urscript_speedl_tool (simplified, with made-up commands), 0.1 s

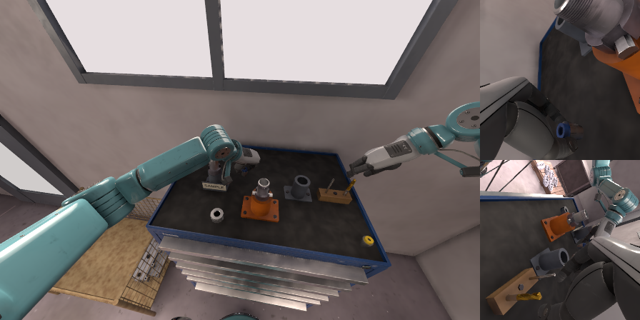R 353 345 328, -3 95 33, -100 0 -8, 24, tips 15 20 124, 15 74 125, 6 44 74. L 17 417 418, -15 93 34, -92 0 -39, 10, tips 15 -30 124, 15 -64 125, 6 -44 64. Base. Camera 479, 0 66 75, 100 0 0

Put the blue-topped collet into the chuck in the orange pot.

right: speedl(in_tool([0.000, 0.000, 0.000, 0.00, 0.00, 0.00]), a=5)
right: rq_move(193)
right: set_thumb([0.000, 0.000, 0.000])
right: set_index([0.000, 0.000, 0.000])
right: set_middle([0.000, 0.000, 0.000])
left: speedl(in_tool([-0.014, -0.003, -0.224, 0.16, 0.00, 0.40]), a=5)
left: rq_move(255)
left: set_thumb([0.000, 0.000, 0.000])
left: set_index([0.000, 0.000, 0.000])
left: set_middle([0.000, 0.000, 0.000])
set_base([0.000, 0.000, 0.00])
